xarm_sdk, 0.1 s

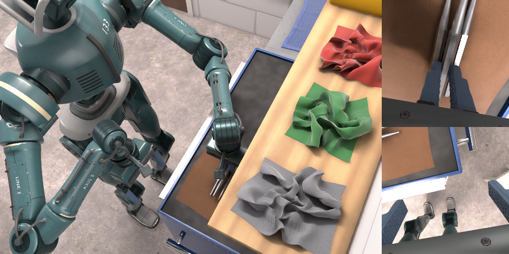R 365 -195 520, 26 -2 -96, 0 -100 2, 110. L 514 -21 420, 1 0 -100, -100 0 -1, 13. Base. Camera 736 -403 1417, -34 39 -86, 86 49 -12
right.set_servo_cartesian([365.1, -194.8, 519.6, 179.1, -15.3, 0.0])
right.set_gripper_position(850)
left.set_servo_cartesian([514.0, -21.3, 420.3, -179.6, 0.0, -90.2])
left.set_gripper_position(102)
base.move(0.0, 0.0, 0.0)

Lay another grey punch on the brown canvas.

right.set_servo_cartesian([365.0, -194.7, 519.8, 179.1, -15.3, 0.0])
left.set_servo_cartesian([513.9, -21.3, 418.3, -179.5, 0.0, -90.2])
left.set_gripper_position(1)
base.move(-0.1, 0.0, 0.0)
